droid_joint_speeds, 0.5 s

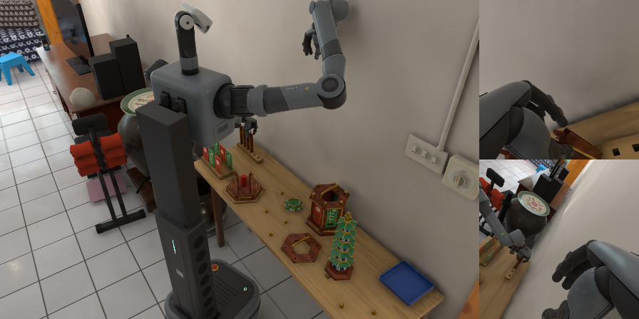R joints 69 83 -29 105 120 -86 -18, 520 -222 750, 1 -1 -100, 40 92 0, 38, tips 17 20 123, 26 74 125, 6 74 124, -13 40 67. L joints 23 27 -46 66 8 -38 51, 620 203 152, 0 0 -100, -100 0 0, 13, tips 17 -26 123, 25 -66 125, 6 -43 75, -13 -40 66. Torso joints 925. Base. Camera -812 -994 1345, 60 54 -59, 65 -76 -4

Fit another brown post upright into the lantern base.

[0.00, 0.00, 0.00, 0.00, 0.00, 0.00, 0.00, 0.60, 0.000, 0.000, 0.000, 0.000, 0.000, 0.000, 0.000, 0.000, 0.000, 0.000, 0.000, 0.000, -0.02, 0.01, 0.00, 0.03, -0.02, -0.01, 0.01, 0.93, 0.001, -0.007, 0.000, -0.001, 0.010, 0.000, 0.000, 0.000, 0.000, 0.000, 0.000, 0.000, 0.000, 0.000, 0.000, 0.000]
